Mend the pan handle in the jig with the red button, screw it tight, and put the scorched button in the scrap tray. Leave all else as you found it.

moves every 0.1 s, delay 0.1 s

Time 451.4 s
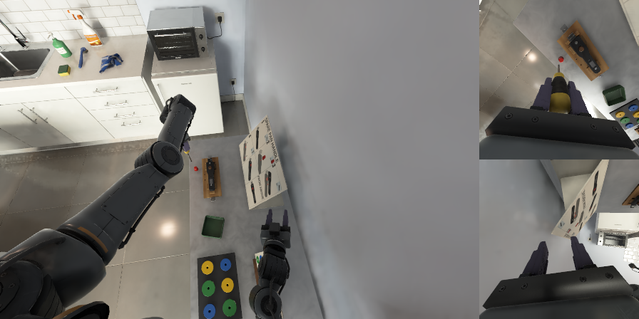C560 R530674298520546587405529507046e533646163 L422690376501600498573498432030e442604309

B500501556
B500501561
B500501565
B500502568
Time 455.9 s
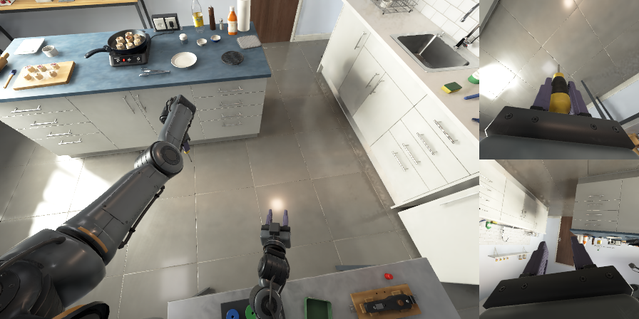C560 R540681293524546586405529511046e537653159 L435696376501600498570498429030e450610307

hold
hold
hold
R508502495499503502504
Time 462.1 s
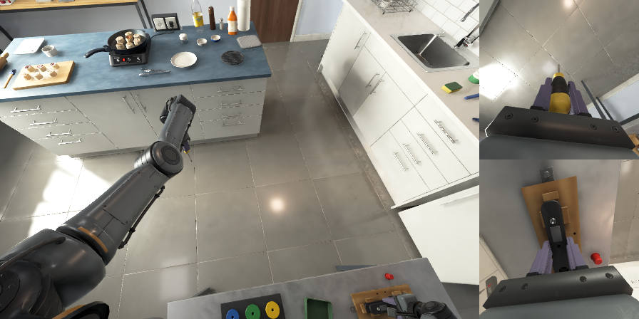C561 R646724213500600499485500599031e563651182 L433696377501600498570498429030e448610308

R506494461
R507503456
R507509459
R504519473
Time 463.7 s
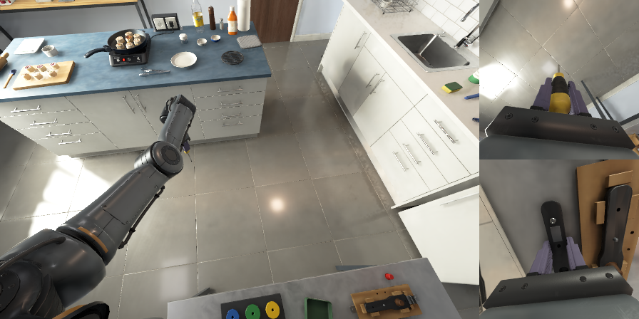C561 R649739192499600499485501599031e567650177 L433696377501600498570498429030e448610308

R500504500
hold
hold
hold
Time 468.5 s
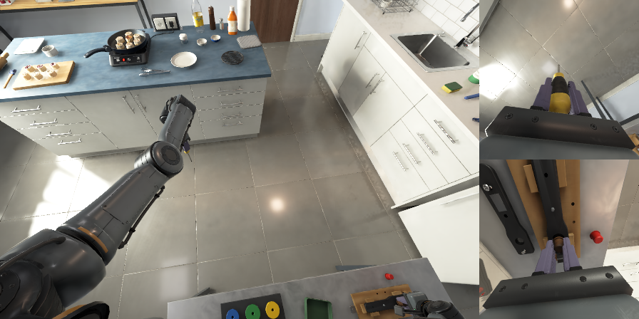C561 R659727218515599503483499599019e569649184 L433696377501600498570498429030e448610308

R480490532
R475498540
R476503539
R483513528
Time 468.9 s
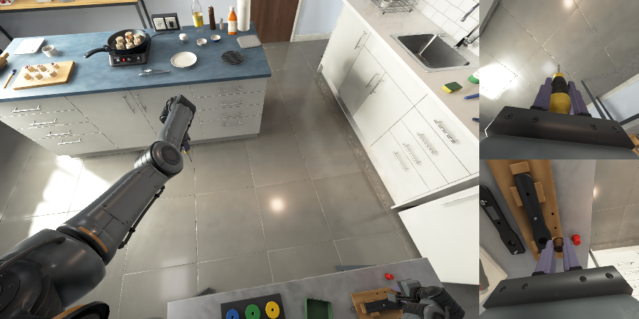C561 R650724233515599503483500599019e565650187 L433696377501600498570498429030e448610308

R490523516500500500500
R496524506
R499519502
R500511501
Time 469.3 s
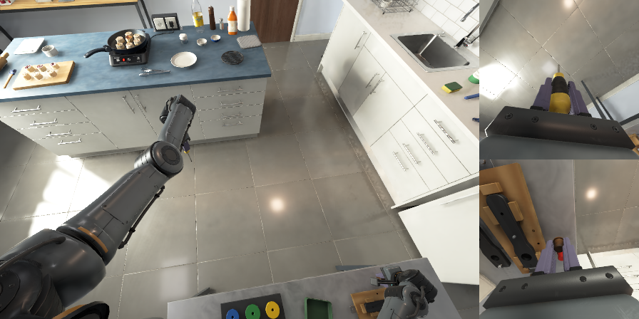C561 R647732237515599503483500599019e567649190 L433696377501600498570498429030e448610308

R500503500
hold
hold
hold
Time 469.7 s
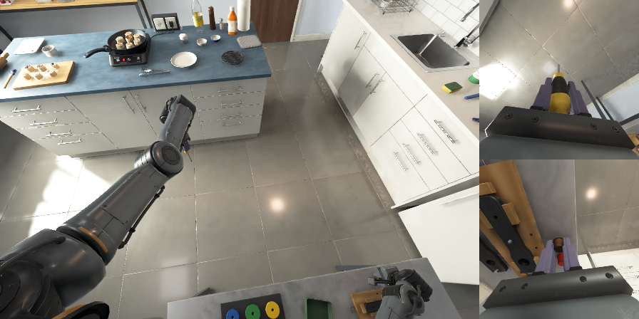C561 R647734237515599503483500599019e567649190 L433696377501600498570498429030e448610308

R500503500
R500506500
R500506500
R500506500500500500519
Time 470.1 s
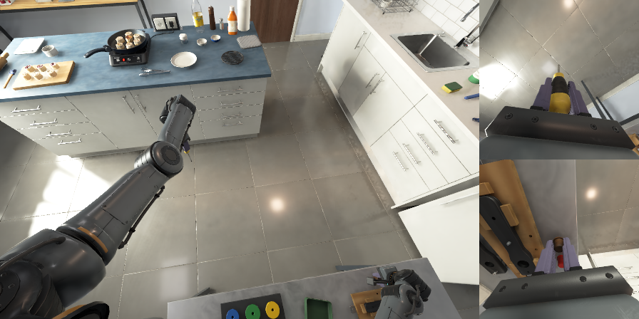C561 R647736237515599503483500599019e567648191 L433696377501600498570498429030e448610308

hold
hold
hold
hold
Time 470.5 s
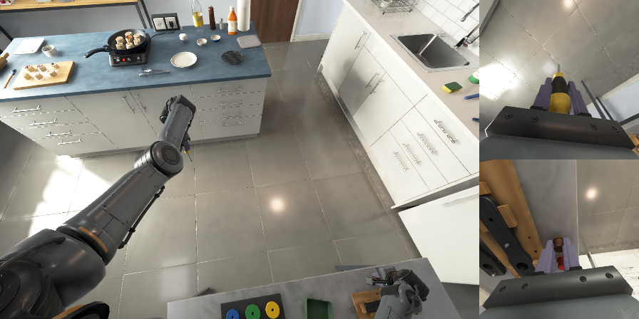C561 R647737237515599503483500599027e568648191 L433696377501600498570498429030e448610308

hold
hold
hold
R500493500
R500485501500500500504
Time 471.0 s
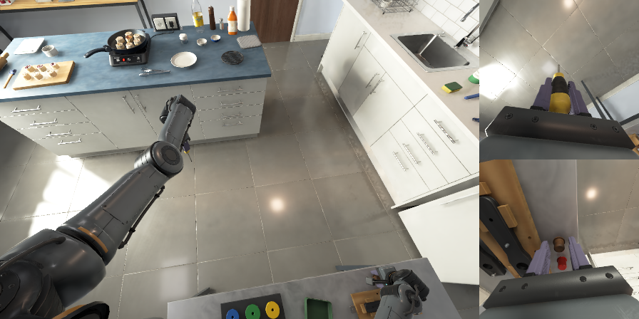C561 R647736237515599503483500599038e567648191 L433696377501600498570498429030e448610308

R504477501
R510474501
R523483503
R532495505499500500500
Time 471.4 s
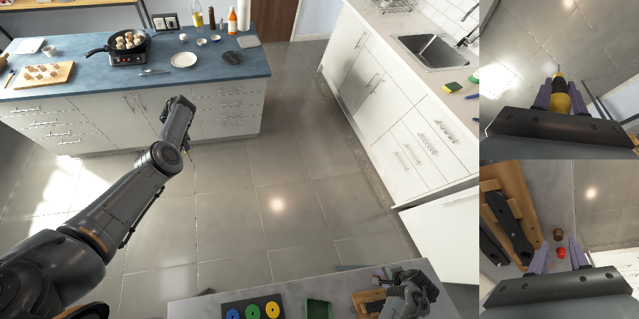C561 R652727238515599503483500599042e569648191 L433696377501600498570498429030e448610308

R528500504
R518501502
R507503501
R503501501
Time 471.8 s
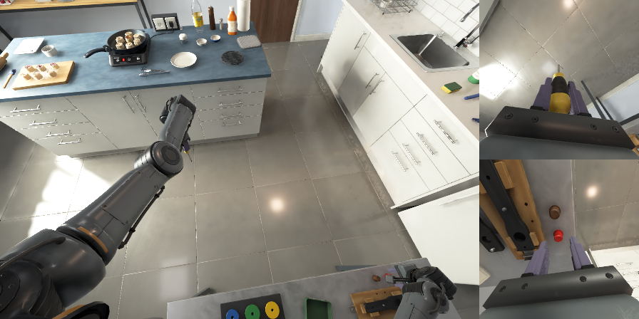C561 R660727239515599502483501599042e578643195 L433696377501600498570498429030e448610308

R500500500
hold
hold
hold
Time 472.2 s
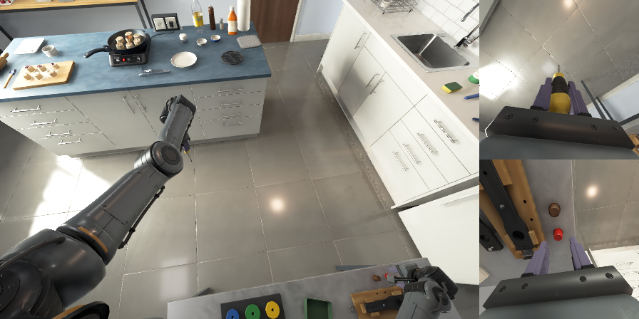C561 R661727239515599502483501599042e578643195 L433696377501600498570498429030e448610308

R500500500500504500500
R500501500500508500500
R501501500500512500500
R502502500501515500500
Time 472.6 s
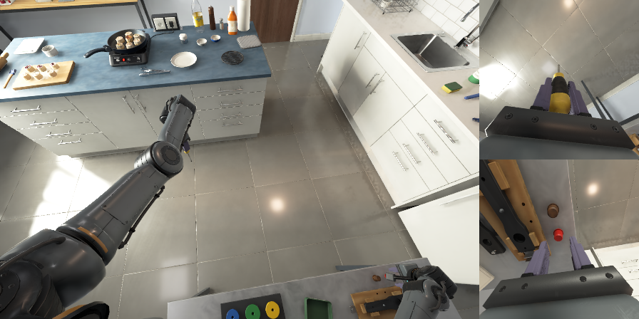C561 R661728239515599500497500600042e579642197 L433696377501600498570498429030e448610308

R502503500501515500500
R500505499500513500500
R500511499500508500500
R500517500500503500500
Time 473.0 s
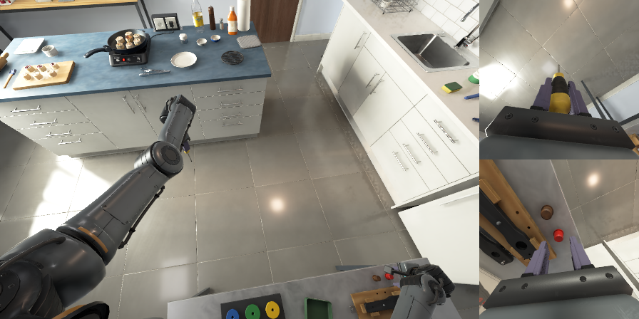C561 R661730239515599498513500599042e580641200 L433696377501600498570498429030e448610308

R501519500
R500516501500500500500
R499509500
hold
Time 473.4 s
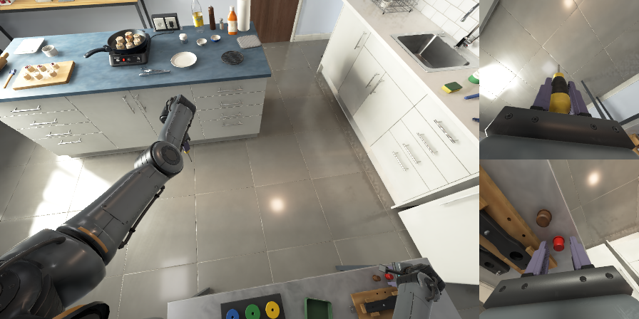C561 R661737239515599498513500599042e584637203 L433696377501600498570498429030e448610308

hold
R501500500500500500460
R500500501500500500460
R500499501500500500460
